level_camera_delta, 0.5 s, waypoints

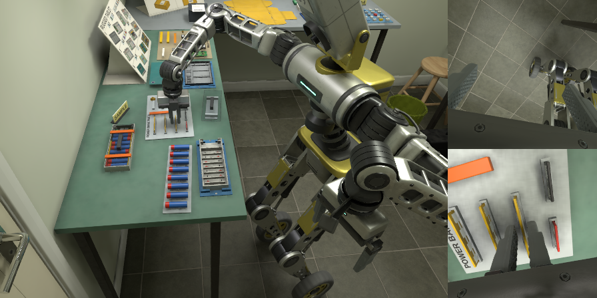R -165 771 986, 0 100 0, 99 0 14, 14. L 238 563 350, 0 100 0, -46 0 89, 110. Base. Camera 1623, 2 68 73, 100 -2 0

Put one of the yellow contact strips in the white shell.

R500500500500500500486 L500500500 B500500500
